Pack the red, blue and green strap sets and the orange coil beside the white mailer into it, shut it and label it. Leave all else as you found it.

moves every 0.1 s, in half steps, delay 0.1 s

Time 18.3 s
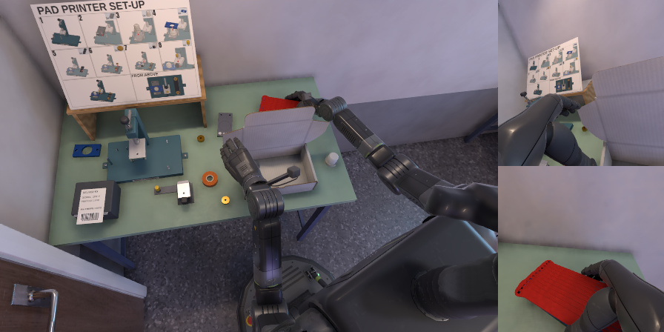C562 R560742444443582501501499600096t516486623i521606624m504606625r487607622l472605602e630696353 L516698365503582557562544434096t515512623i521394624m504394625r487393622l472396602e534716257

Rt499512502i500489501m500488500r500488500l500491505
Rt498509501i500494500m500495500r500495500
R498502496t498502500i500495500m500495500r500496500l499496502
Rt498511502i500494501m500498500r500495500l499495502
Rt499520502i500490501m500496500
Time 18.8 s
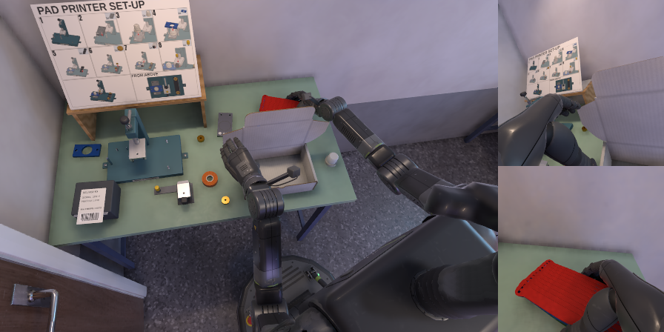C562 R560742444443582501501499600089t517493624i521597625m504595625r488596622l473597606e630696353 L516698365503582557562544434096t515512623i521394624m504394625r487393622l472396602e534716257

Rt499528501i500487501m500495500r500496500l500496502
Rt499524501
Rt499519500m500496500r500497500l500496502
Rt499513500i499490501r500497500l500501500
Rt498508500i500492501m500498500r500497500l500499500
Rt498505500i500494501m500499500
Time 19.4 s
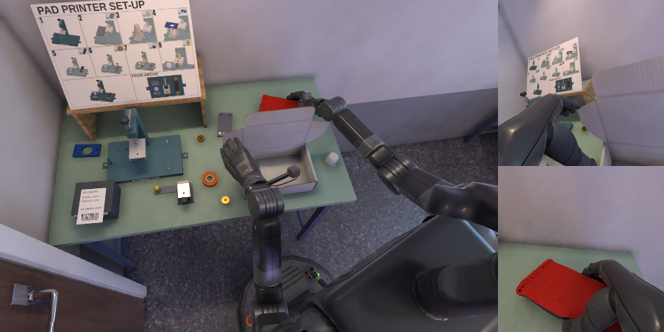C562 R560742444443582501501499600074t517504625i521594625m504591625r488589622l473594607e630696353 L516698365503582557562544434096t515512623i521394624m504394625r487393622l472396602e534716257

Rt498504500i500495500
Rt498504500i500496500m500501500l499498501
Rt498504500
hold
Rt498505501i500496501
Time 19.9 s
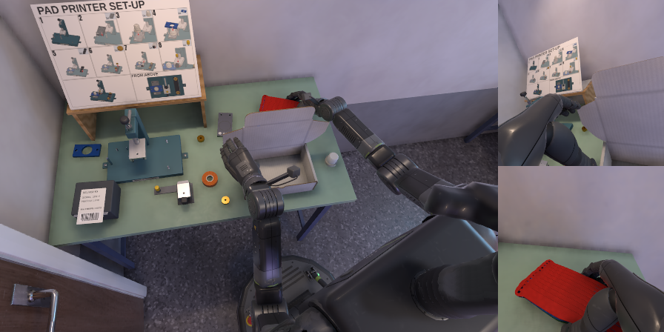C562 R560742444444583501501499600081t517497624i521594625m504591625r488587622l473593608e630696353 L516698365503582557562544434096t515512623i521394624m504394625r487393622l472396602e534716257

R500490496l500499500 L494504498498506500500t500495501i500505501m500505500r500505500l500503502e474502498
R500466496t498505501i500496501 L480514498494520498500t500490501i500510501m500511500r500511500l500508504e422498489
R498442498500500502500 L468522496492530496500t500494502i500504501m500504500r500507500l500505503e380490481
R498428498t499508501l500499500 L462524494490534496500t500486502i500507501m500505500r500506500l500505502e376480479
R504420492500498500500t499510501i500495500m500499500 L464526492490534496500t500496500i500504500m500503500l501500500e392476481
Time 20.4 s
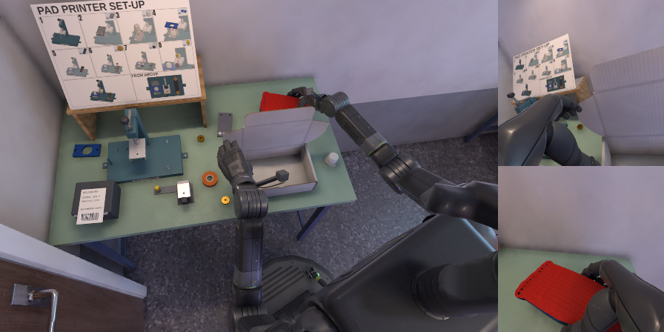C562 R560734444443582501501499600083t517495624i521594625m504592625r488587622l473590609e631696353 L512702365513584552551539424088t515504625i521401626m504401625r488402622l472402606e520715255

R512404490500496500500 L466526494490534496500t500500499i500503500m500504500l500501501
R516396486500494502500e536478518 L468526496490536496500i500498499m500501500l500501501
R518394482500494502500t498508501 L468526496490536496500t500490501i500505501m500504500
R520394476500492500500t498507501i500497501 L468528496490534496500t500500499i500500499m500501500
R522394472500492500500t498506501 L466530496490534498500t500497500i500502500m500501500
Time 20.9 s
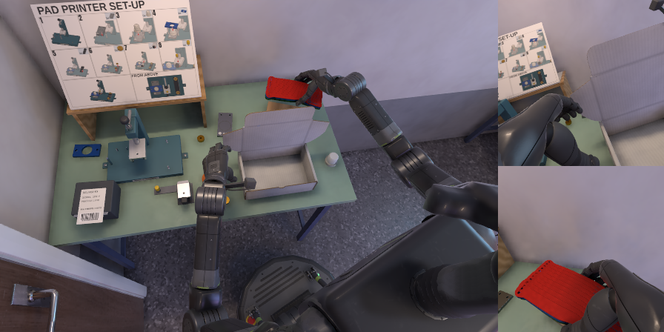C562 R563709441443582499497499600081t517497624i521594625m504591625r488587622l473589609e639692357 L504710363530588536525530408074t515496626i521408626m504406625r488405622l472404607e495707251

R524396468500492500500l500502499 L466528498490534498500t500505499i500497499m500499500
R528400464500494500500i500497500 L470528500490534496500
R530404458498494500500t498509501i500496500 L470528504490534496500
R534406452498492500500t498510501 L470530506490534496500
R536410448500492500500 L470530508490534496500t500501500
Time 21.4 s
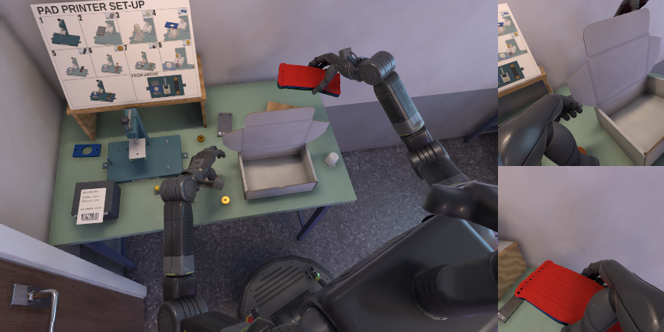C562 R570683431443582496491499600082t517496624i521594625m504591625r488587622l473589609e647685360 L496719363541590516495520402079t515500624i521405625m504406625r488405622l472404607e482697255

R536416442500492500500t498508501 L472528510490534498500
R539422434498492500500t498507501 L472528514492532498500
R541428426498492500500t498506501 L472528516492532498500
R539440418500492500500i500497501m500501500 L480520512494524498500
R537450410500492500500 L490508506496512500500
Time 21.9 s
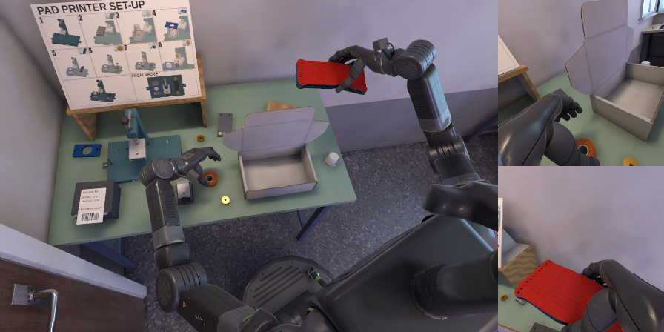C562 R581663415444582492485499599082t517495624i521594625m504591625r488587622l473589609e657679361 L489727366546589495466513407080t515501624i521405625m504406625r488405622l472404607e481689272

R531468404498492500500i500497500
R521492398498492500500t499510501i500495500m500499500 L500498496500500502500
R507518398498492500500t499512501i500494500m500498500
R489544408498492500500
R473562424t498509501i500496501m500499500
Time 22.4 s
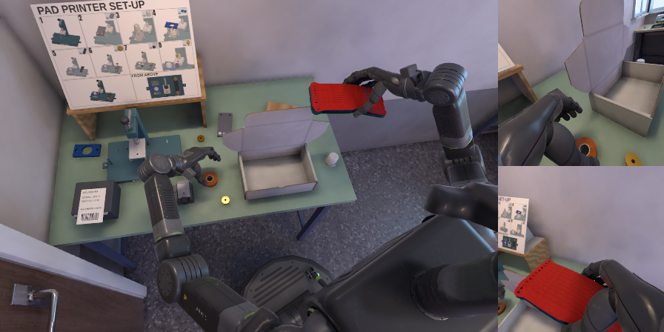C562 R586661389444582489479499598080t517497624i521593625m504591625r488587622l473589609e667680354 L488727367545589493463511408080t515501624i521405625m504406625r488405622l472404607e481686277

R459574440500496500500t498507501 L498498498
R450580454500496500500t498506501i500497501m500501500
R444582464t498506501i500497500
R442582474
R438584479500498500500t499509501i500496500m500499500
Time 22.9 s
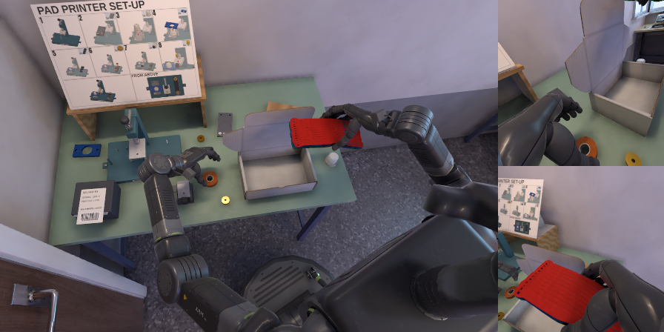C562 R574682376445582487476499597082t517496624i521594625m504592625r488587622l473589609e666693343 L488727367545589493463511408080t515501624i521405625m504406625r488405622l472404607e481686277

R436582487
R434582491
R434580495t498507501
R434580499
R440572501t498506501i500497501
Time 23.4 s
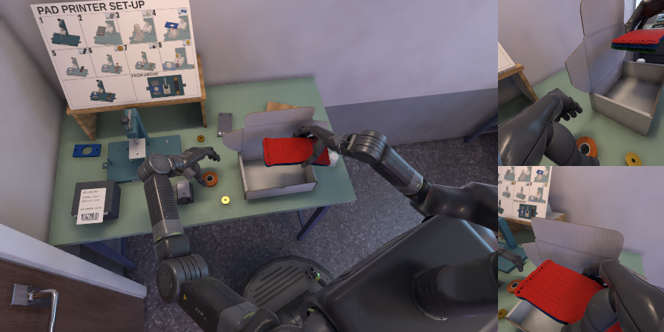C562 R557704374445582486475500597082t517496624i521594625m504592625r488587622l473589609e656704334 L488727367545589493463511408080t515501624i521405625m504406625r488405622l472404607e481686277

R448560502
R466538502
R486516500t499510501i500495500
Rt499512501i500494500m500499500
Rt499512501
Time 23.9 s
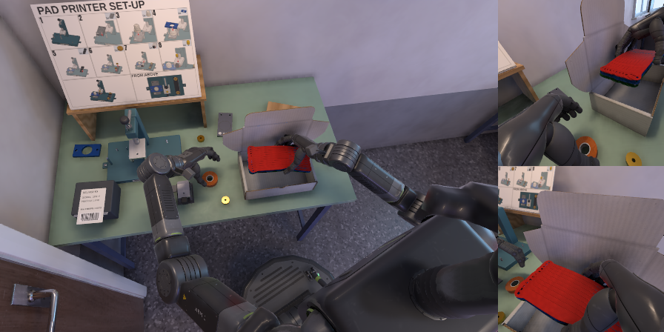C562 R547716375445582486475500597082t517496624i521594625m504592626r488587622l473589609e647709330 L488728366545589493463511408080t515501624i521405625m504406625r488405622l472404607e481686277

Rt499510501
Rt498508501i500496501
Rt498506501
Ri500497501 L502496498
R504498500t498506501i500497500
Rt499508501i500496500
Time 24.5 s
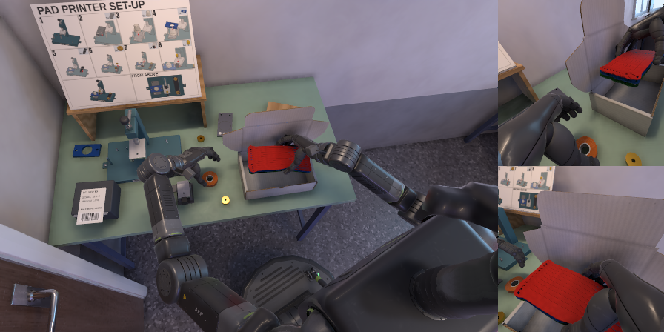C562 R547716375445582486475500597082t516496624i521594626m504591626r488587622l473589609e647709330 L488727367545589493463511408080t515501624i521405625m504406625r488405622l472404607e481686277

R502498498t499510501
hold
R500500498t499508501
R500524498t498507501
R500554498t498506501i500497501
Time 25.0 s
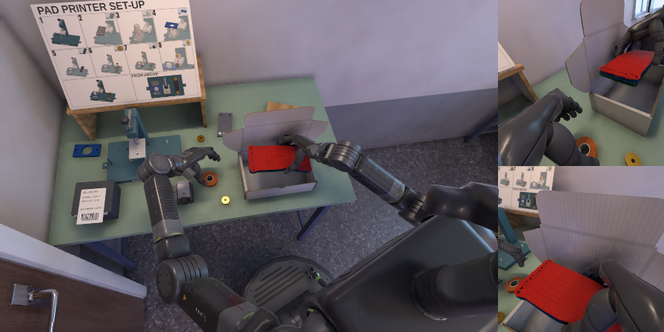C562 R547716375445582486475500597081t517497624i521594625m504591626r488587622l473589609e648709330 L488727366545589493463511408080t515501624i521405625m504406625r488405622l472404607e481686276

R502572498m500500499
R502576498t499506501i500497500
R500566498t499509501i500495500m500499500
R500554500t499512501i500494500
R502546500t499511501
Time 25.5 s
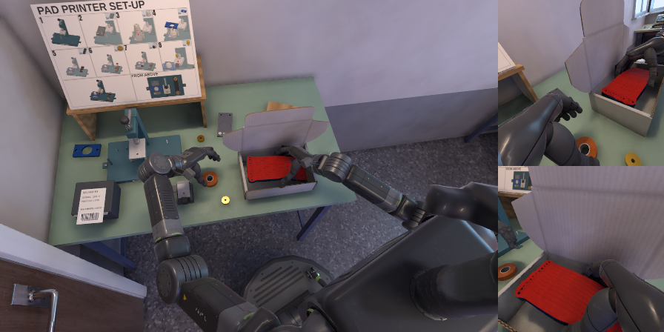C562 R547735375445582486475500597082t516496624i521594625m504592625r488587622l473589609e650711323 L488727366545589493463511408080t515501624i521405625m504406625r488405622l472404607e481686276

R502540498t499509501i500496501
R500524498t499505501i500499501m500503500r500504501l500504499
Rt498497501i500504501m500509501r500512501l499509496
Rt499492499i500510499m500513500r500516500l499513494
Rt499492499i500508499m500511500l500511494
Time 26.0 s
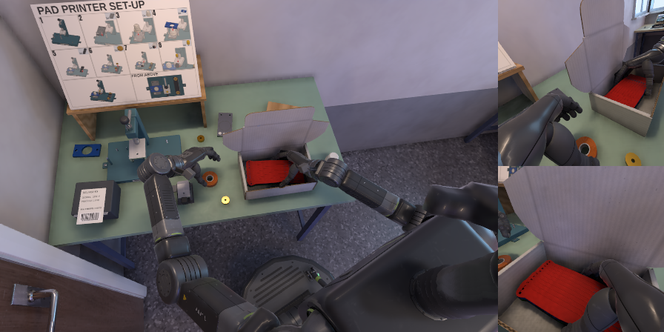C562 R547742375445582486475499597089t515494625i521598626m504598626r488596623l472596606e650712320 L488727366545589493463511408080t515501624i521405625m504406625r488405622l472404607e481686276

R502498498t500494498i500507498m500506499r500508499
Ri500502499l500502499
Rt500501500
Rt500501500
hold
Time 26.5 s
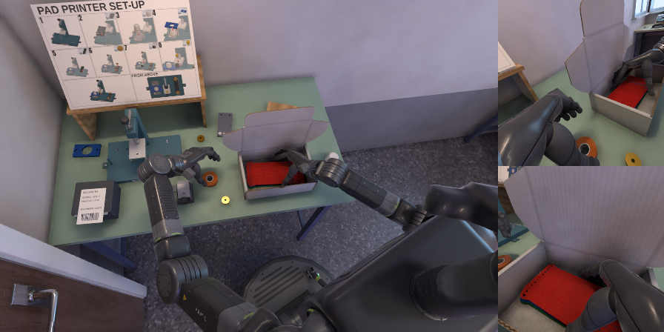C562 R547742375445582486476500597096t515487623i521602625m504606625r488606622l472604602e650712320 L488727366545589493463511408080t515501624i521405625m504406625r488405622l472404607e481686276

hold
hold
hold
hold
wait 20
R500478500e506494512 L500524498
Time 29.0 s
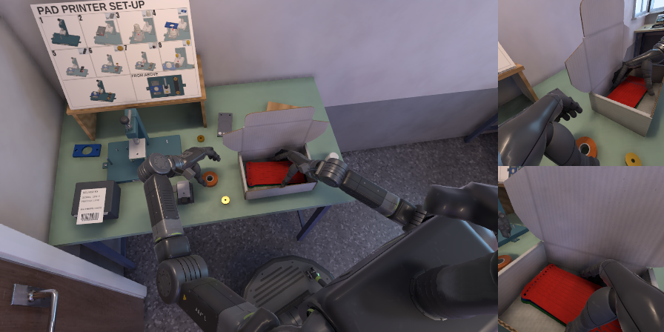C562 R547742375445582486476500597096t515488622i521602625m504606625r488606622l472605602e650712320 L488727366545589493463511408080t515501624i521405625m504406625r488405622l472404607e481686276

R500458500 L500550498
R500442500 L502562500500498500500
R502432498 L502554500
R502418494 L500548498
R502410488t500506502i500499500m500497500r500498500l500498501 L500540500
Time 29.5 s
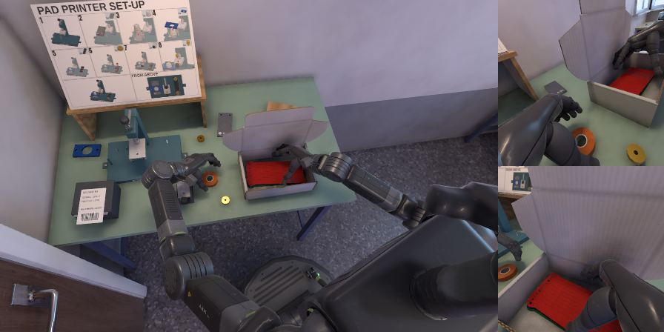C562 R547731375445582487476499597096t515488622i521602625m504606625r488607622l472605602e650710324 L488739366546589493464511407080t515501624i521405625m504406625r488405622l472404607e484688279

R502422484t500512502i500494500m500491500r500492500l501494503 L500524500
R502444484t500514501i500492499m500487500r500489500l501492504
R502468490i500493499m500488500r500489500
Rt500506500i500492499m500488500r500489500l500495502
Ri500488500m500488500r500489500l500494503
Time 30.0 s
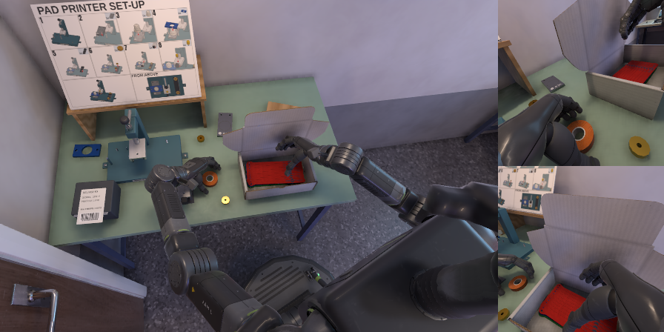C562 R548714372445582487476499597076t515502626i521592625m504593625r488595622l473597606e648709328 L488745367545589493464511407080t515501624i521405625m504406625r488405622l472404607e486687281

Rt500502498i500488500m500488500r500489500l500489503 Lt500498500i500504500m500503500r500503500
Rt500508500i500488500m500488500r500488500l500486502 Lt500492500i500509500m500508500r500508500l500505502
Rt500512500i500488500m500488500r500488500l500486501 Lt500489500i500513500m500512500r500512500l500509502
Rt500512500i500489500m500489500r500488500l500489500 L500498498t500489500i500513500m500512500r500512500l500509502
Rt500510500i500495500m500495500r500495500l500490500 Lt500489500i500512500m500512500r500512500l500510501
